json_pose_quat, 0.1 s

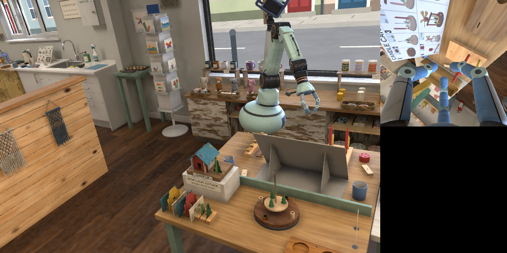R 242 -522 278, 24 -52 -82, 50 79 -35, 29, tips 0 -22 147, 20 11 147, -19 11 147. Base. Camera 239 -2153 987, -36 83 -42, 93 33 -14
{"arm": {"position": [0.242, -0.522, 0.278], "rotation": [0.187, 0.225, 0.927, -0.236], "gripper": 0.029, "thumb": [0.000, -0.022, 0.147], "index": [0.020, 0.011, 0.147], "middle": [-0.019, 0.011, 0.147]}, "base": [0.000, 0.000, 0.000]}

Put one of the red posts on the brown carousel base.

{"arm": {"position": [0.287, -0.521, 0.269], "rotation": [0.124, 0.191, 0.961, -0.154], "index": [0.020, 0.011, 0.146], "middle": [-0.020, 0.012, 0.147]}}
